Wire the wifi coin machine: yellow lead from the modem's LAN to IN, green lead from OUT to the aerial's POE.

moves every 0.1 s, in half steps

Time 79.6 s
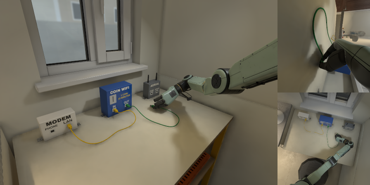C524 R532614454435565539448500415001t520541649i521570651m508552590r487548580e587544379

Rt501513495i502486494m500499496r500500496
Rt501508497i502492497
R500496500m500500496r500500496
R500490500i501492498m500500496r500500497
R500484500m500500496r500500497
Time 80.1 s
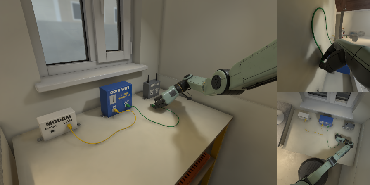C524 R532613454435565539448500415000t520542648i522570651m508552583r487548574e587545379

R500476500m500500496r500501497
R500472500
R500474500m500500496r500501497
R500480500
R500486500m500501497r500501497
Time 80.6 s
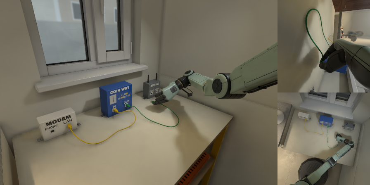C524 R532606454435565539448500415000t520542648i521570651m508552578r487550569e587548376

hold
R500498500
Rm500501499r500502499
hold
R498502501
R498510501
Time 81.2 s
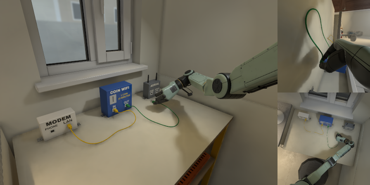C524 R532606455435565539448500415000t520542648i521570651m508554576r486552567e587548376

R498520501
R500526500
R499528498
R500524500
R500516500t501506499i501494498
